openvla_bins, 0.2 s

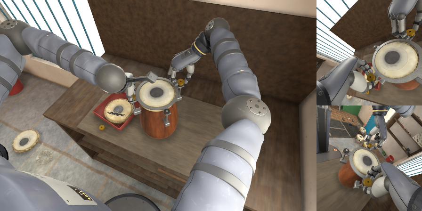R 90 -97 685, 5 60 80, -100 8 0, 22, tips 15 28 125, 24 65 126, 6 65 126, -10 40 66, -21 39 60. L -101 -35 648, 5 60 80, 7 80 -60, 23, tips 15 -27 125, 23 -66 125, 6 -64 126, -10 -40 66, -21 -39 59. Base. Camera 789, -4 -60 -80

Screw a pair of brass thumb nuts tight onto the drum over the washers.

128 128 128 129 136 140 17 128 126 128 128 128 128 128 127 128 128 128 128 128 128 128 128 128 128 129 137 140 50 128 131 128 128 129 128 128 128 128 128 128 128 128 128 128 128 128 128
